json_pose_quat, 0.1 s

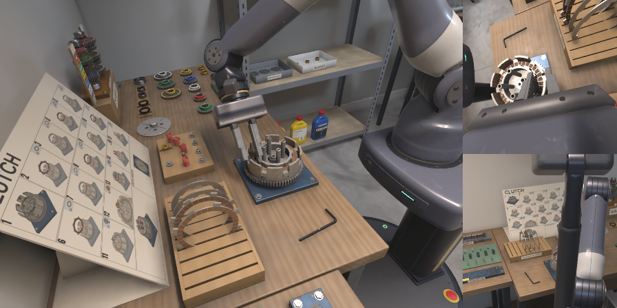R 474 -82 962, -1 64 -76, 100 1 -1, 24. Base. Camera 635 364 1344, -20 -76 -63, -95 31 -8
{"arm": {"position": [0.474, -0.082, 0.962], "rotation": [0.247, -0.662, -0.666, -0.238], "gripper": 0.024}, "base": [0.000, 0.000, 0.000]}

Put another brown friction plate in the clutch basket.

{"arm": {"position": [0.474, -0.082, 0.961], "gripper": 0.032}}
